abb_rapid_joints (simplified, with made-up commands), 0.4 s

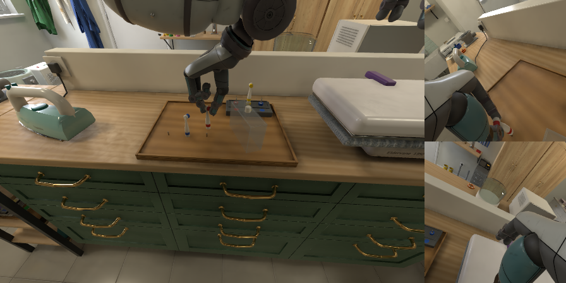R joints 149 48 -75 104 -98 97 -126, 730 -185 321, 0 0 -100, 100 0 0, 119, tips 21 -14 152, 30 130 154, 6 130 155. L joints 160 35 -112 113 101 -113 157, 649 171 110, -1 0 -100, -3 -100 0, 1, tips 21 -41 153, 25 -70 155, 9 -54 80. Torso joints 283. Camera 257 27 342, 73 24 -64, 31 -95 0
T_ROB_R: MoveAbsJ [148.9,47.7,-74.8,103.7,-98.1,96.7,-125.8], v10, fine, tool0;
T_ROB_R: g_MoveTo 119.0;
T_ROB_R: Set_thumb [21.3,-13.5,151.9];
T_ROB_R: Set_index [30.0,129.6,153.6];
T_ROB_R: Set_middle [5.7,130.2,154.5];
T_ROB_L: MoveAbsJ [159.5,34.5,-112.3,112.9,101.4,-112.8,157.1], v10, fine, tool0;
T_ROB_L: g_MoveTo 0.7;
T_ROB_L: Set_thumb [21.1,-41.3,152.6];
T_ROB_L: Set_index [25.2,-70.4,154.9];
T_ROB_L: Set_middle [8.6,-54.4,80.1];
Set_torso [283.1];

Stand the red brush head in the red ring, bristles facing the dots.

T_ROB_R: MoveAbsJ [148.9,47.7,-74.7,103.7,-98.1,96.8,-125.8], v10, fine, tool0;
T_ROB_L: MoveAbsJ [159.4,34.8,-110.3,108.8,86.3,-104.1,125.3], v200, fine, tool0;
T_ROB_L: g_MoveTo 0.0;
T_ROB_L: Set_thumb [23.6,-59.7,147.0];
T_ROB_L: Set_index [27.8,-51.6,147.7];
T_ROB_L: Set_middle [8.6,-56.4,78.1];
